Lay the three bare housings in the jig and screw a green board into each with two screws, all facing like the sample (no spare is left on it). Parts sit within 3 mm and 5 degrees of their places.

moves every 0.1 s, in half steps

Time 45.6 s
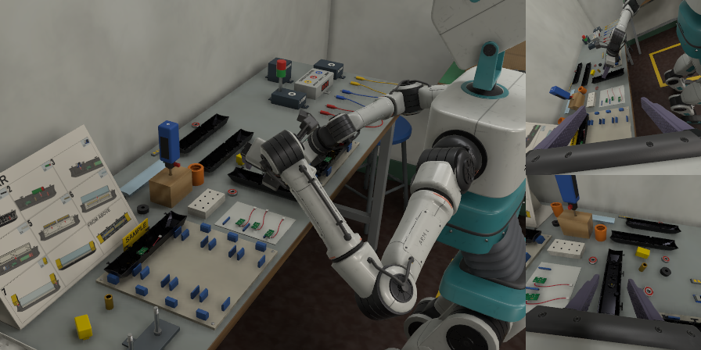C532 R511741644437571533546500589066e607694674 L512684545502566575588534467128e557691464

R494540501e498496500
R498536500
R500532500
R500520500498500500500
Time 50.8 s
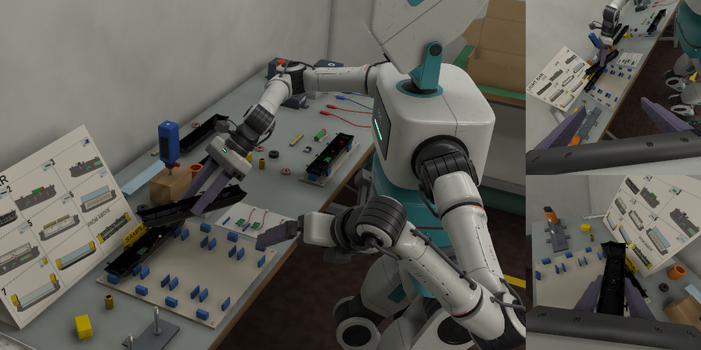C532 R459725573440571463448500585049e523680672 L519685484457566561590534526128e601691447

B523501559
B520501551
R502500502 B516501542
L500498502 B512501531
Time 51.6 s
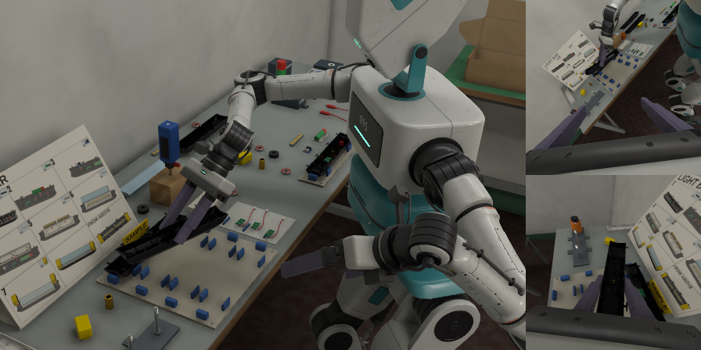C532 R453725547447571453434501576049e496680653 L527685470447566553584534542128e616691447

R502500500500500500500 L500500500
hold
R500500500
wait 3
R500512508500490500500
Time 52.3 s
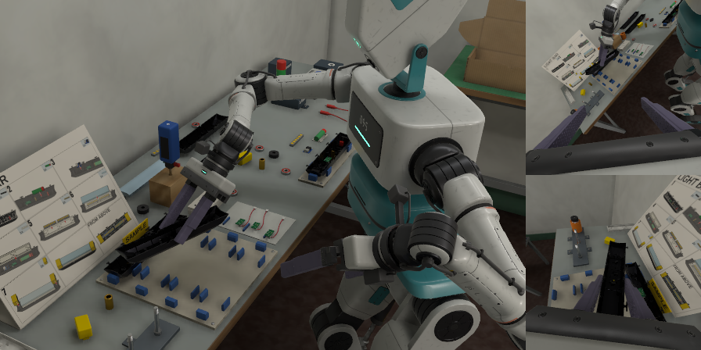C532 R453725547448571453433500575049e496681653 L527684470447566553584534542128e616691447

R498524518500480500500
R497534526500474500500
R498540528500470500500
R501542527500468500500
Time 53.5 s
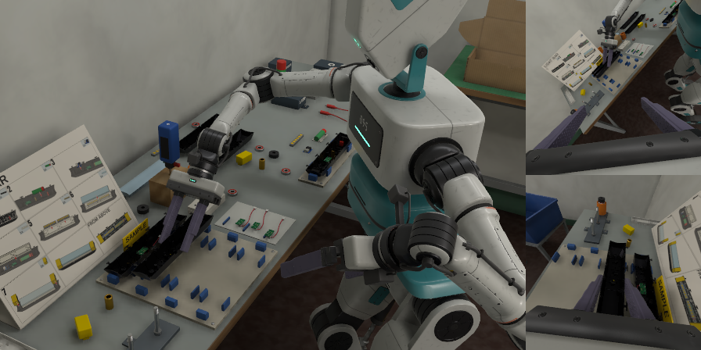C532 R452740556469571437410500544049e502684668 L527684470447566553584534542128e616691447

hold
hold
R499512506
R496524509
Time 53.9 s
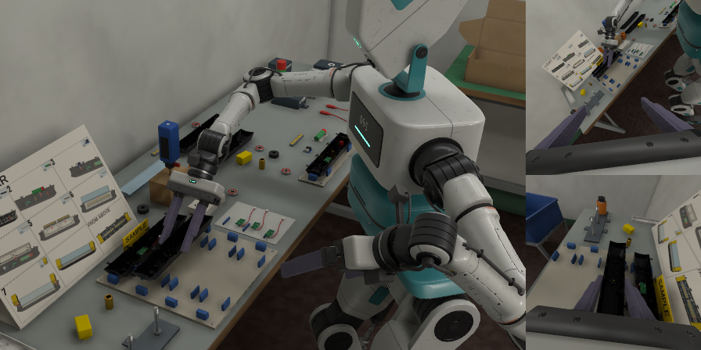C532 R452741556469571437410500544049e502684668 L527684470447566553584534542128e616691447

R496528507
R500524502
R502522498e499502496
R502522500
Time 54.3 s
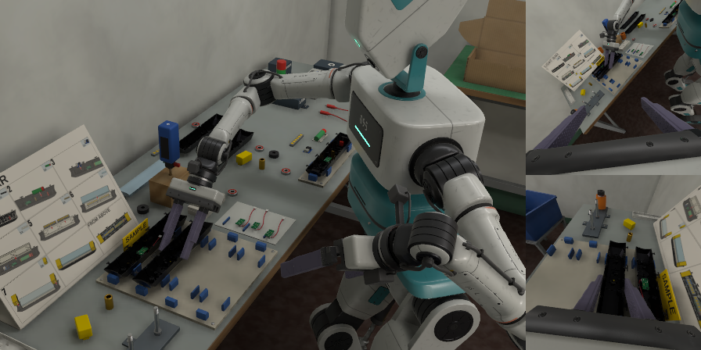C532 R452747557468571437411500545049e502686668 L527684470447566553584534542128e616691447

R500514500
R500506500502500498500
hold
hold
R500502498500500500517
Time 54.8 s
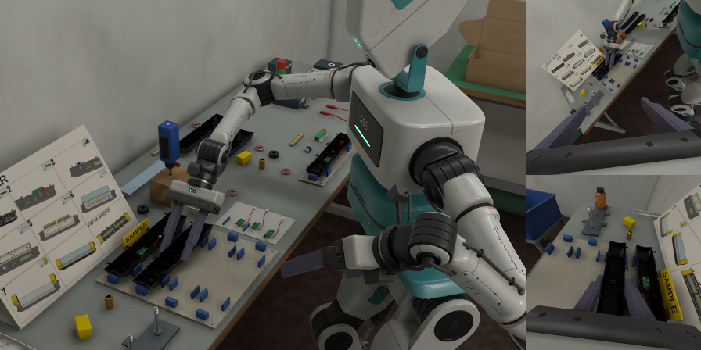C532 R452748557469571437411500545049e502686667 L527684470447566553584534542128e616691447

hold
hold
hold
hold
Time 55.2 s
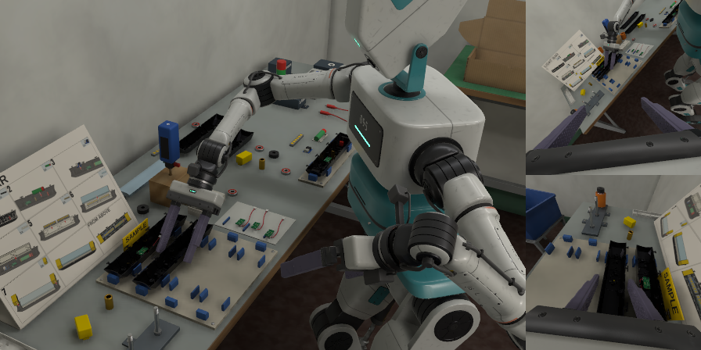C532 R452748557469571437411500545066e502686667 L527685470447566553584534542128e616691447

hold
hold
hold
R500476502
R499452504500502500500
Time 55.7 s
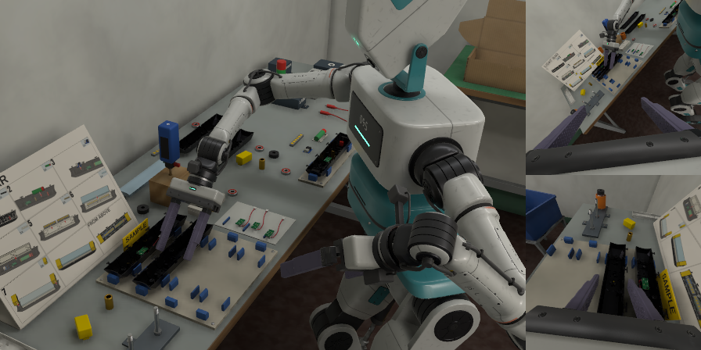C532 R452745557469571437411500545066e502686668 L527684470447566553584534542128e616691447

R497442516502512498500
R495444532505524497500
R497448554505530497500
R502456570505534495500
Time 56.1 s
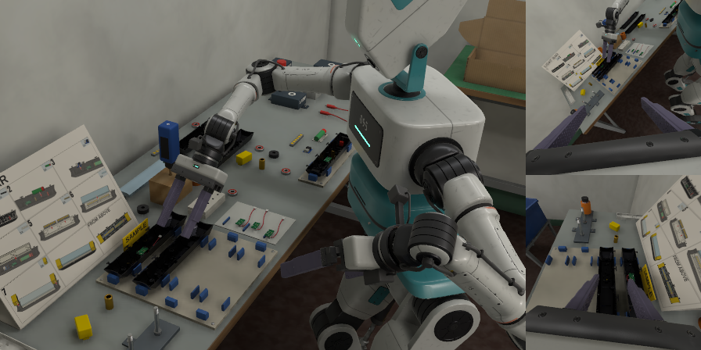C532 R451734564461573444419501558066e503680672 L527685470447566553584534542128e616691447

R504468577507536495500
R507478575507536495500
R509486571505536495500e516480530
R512490570503536495500
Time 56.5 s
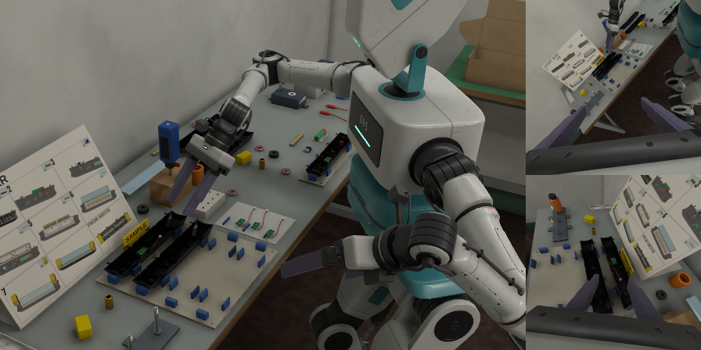C532 R453728583449577462440500580066e507676680 L527685470447566553584534542128e616691447

R512496568503536495500
R511498566503536496500
R511500564503536496500
R511502564503538496500
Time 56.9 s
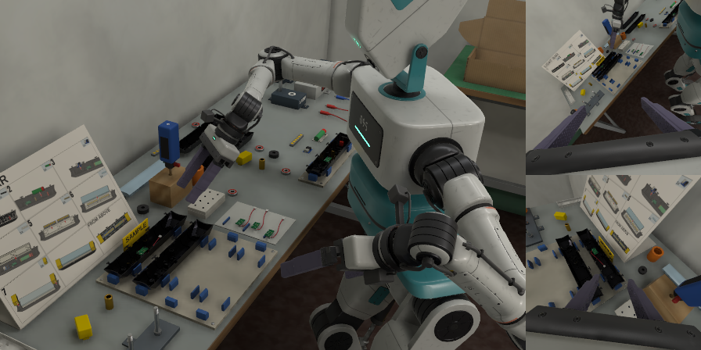C532 R456728596444579476461501592066e511675685 L527684470447566553584534542128e616691447

R512502562502538498500
R512502560500536498500
R512504560500536498500
R510504559500536498500
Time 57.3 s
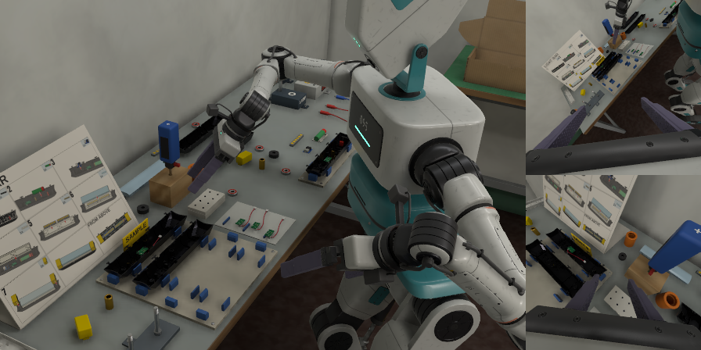C532 R458728609440580493489501599066e513676688 L527684470447566553584534542128e616691447

R510504557500536498500
R512504558500538498500e502494500
R510504557502538498500
R510502557502536498500
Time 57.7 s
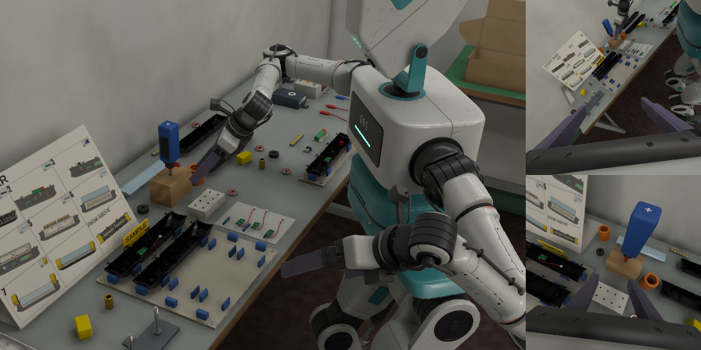C532 R461729623442581512520500598066e515675689 L527684470447566553584534542128e616691447

R510504557500536498500
R511504555500536498500
R511504555500538500500
R511504555500538500500
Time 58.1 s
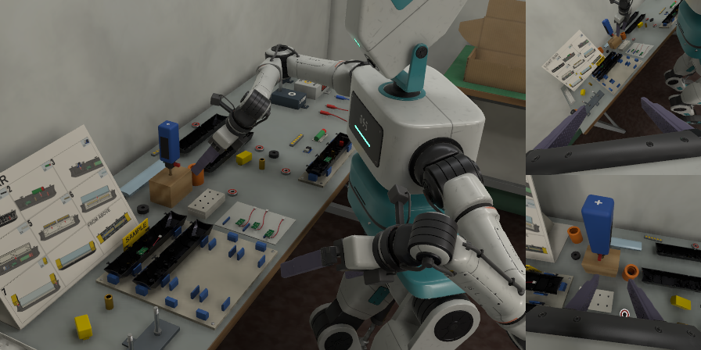C532 R463730636448581527547501588066e516676690 L527685470447566553584534542128e616691447

R511504555500536498500
R511504553500536498500
R511502553500536500500
R511502553500536500500
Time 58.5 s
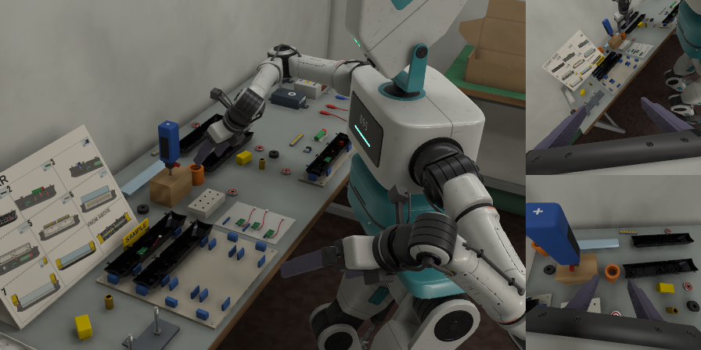C532 R465731646457581538567500574066e518676692 L527684470447566553584534542128e616691447

R511504553500536500500
R512504552500538500500
R512504552500538500500
R512504552500536498500e505492505
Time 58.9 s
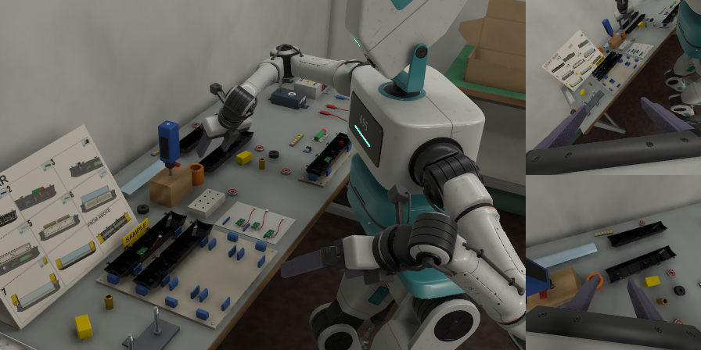C532 R468732659471582550587500550066e520677694 L527685470447566553584534542128e616691447

R512504552500536498500
R510502549500536500500
R510504549500536500500
R510504549502536500500
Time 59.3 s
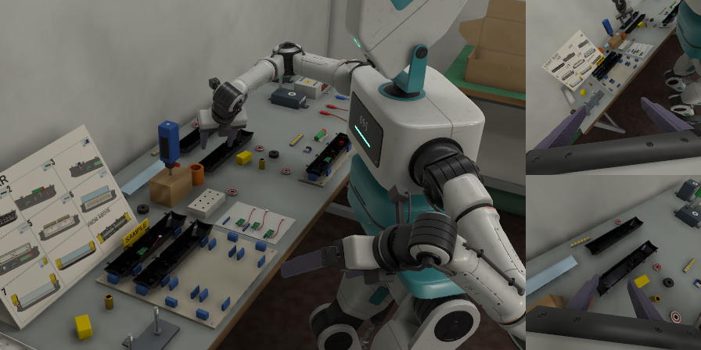C532 R471732671486582556597500524066e521676695 L527684470447566553584534542128e616691447

R510504547502536500500
R511504545500536500500
R510504547500536500500e505490505
R510506547500536500500e505488505
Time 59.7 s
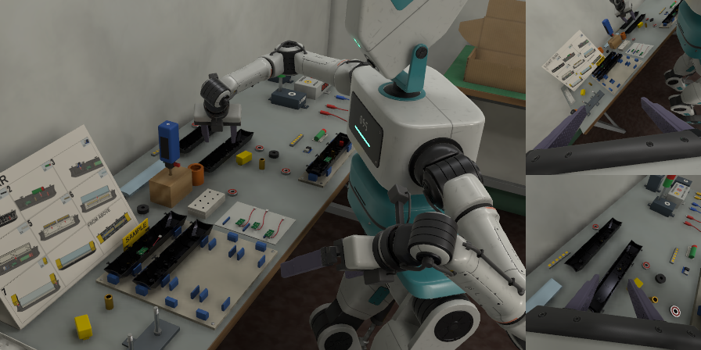C532 R473733681503582558600500496066e523675696 L527684470447566553584534542128e616691447

R509506545500536500500e505490505
R509508543500536500500
R508508540500536500500
R509510537500536500500
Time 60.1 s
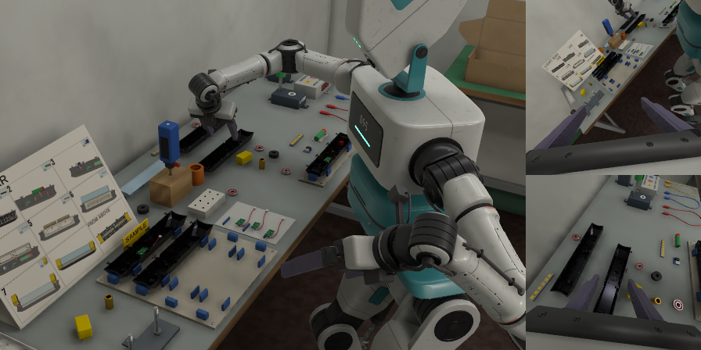C532 R475735690519582554595499468066e523674697 L527684470447566553584534542128e616691447

R506514528500530500500
R504514519502522502500
R502510509502512502500
R500504502500504500500
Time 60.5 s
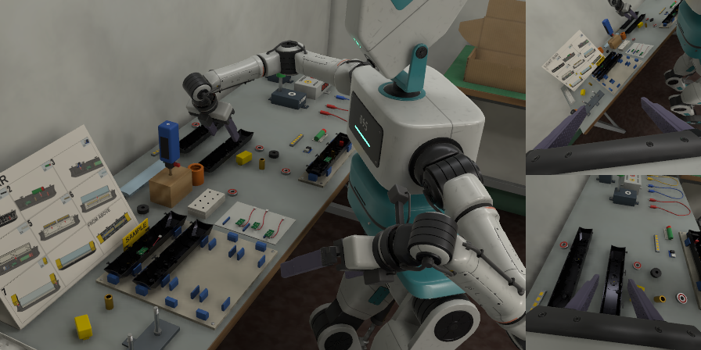C532 R476738694526582551589500455066e523675697 L527684470447566553584534542128e616691447

hold
hold
hold
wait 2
R507520506
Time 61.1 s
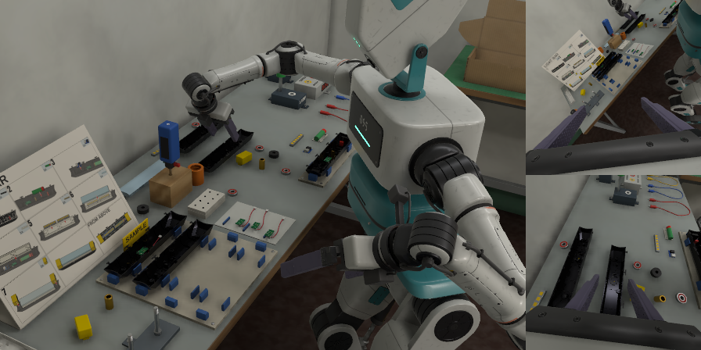C532 R476738694526582551589500455066e523675697 L527684470447566553584534542128e616691447

R511538508500502500500
R509544506
R504540503
R500536500
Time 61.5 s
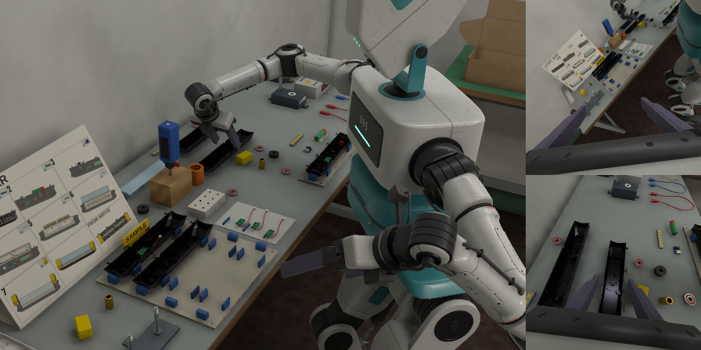C532 R478746695527582551589500454066e524677697 L527684470447566553584534542128e616691447

R500532500
R500518500
R500506500
hold
hold
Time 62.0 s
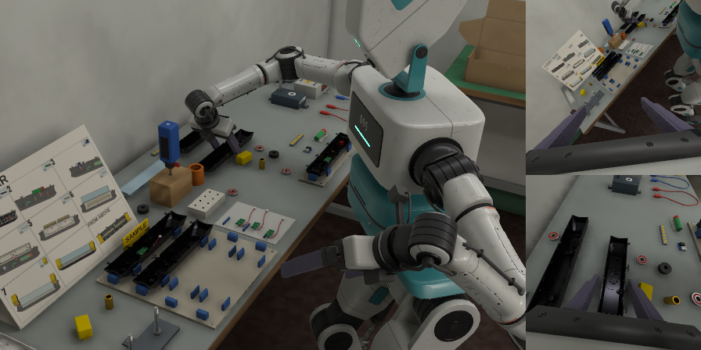C532 R478751695527582551589500454066e523679696 L527684470447566553584534542128e616691447

R500500500500500500495
hold
R500500500500500500495
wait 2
R500500500500500500495
hold
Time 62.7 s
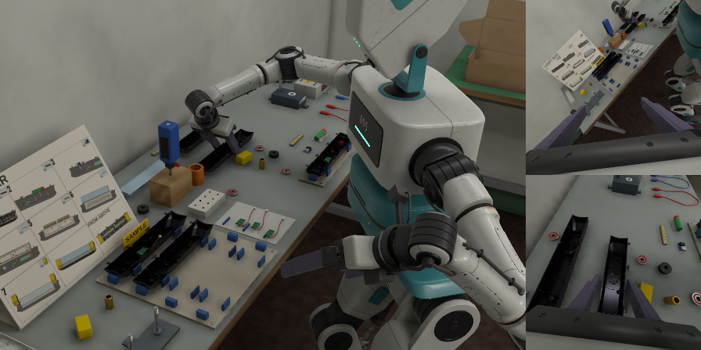C532 R478751695527582551589500454061e523679696 L527684470447566553584534542128e616691447

hold
hold
R500500500500500500495
hold
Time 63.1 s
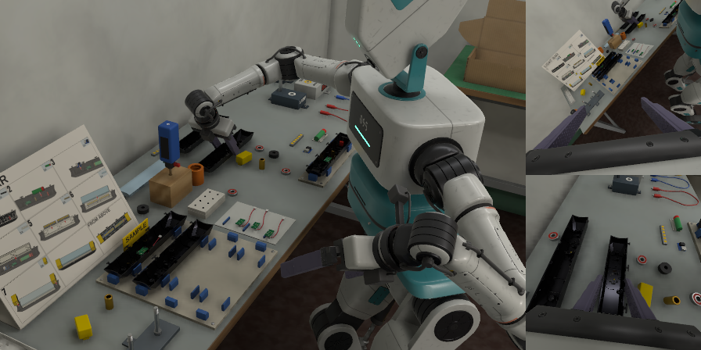C532 R478751695527582551589500454051e523679696 L527684470447566553584534542128e616691447

R500500500500500500495
hold
R500500500500500500495
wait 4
R500476500
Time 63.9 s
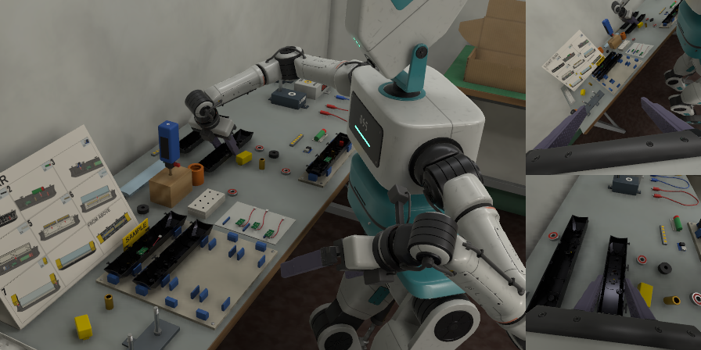C532 R478750695527582551589500454049e523679696 L527684470447566553584534542128e616691447

R500452498500498500500
R500444498500486500500
R501446496500474500500
R502452490500468500500
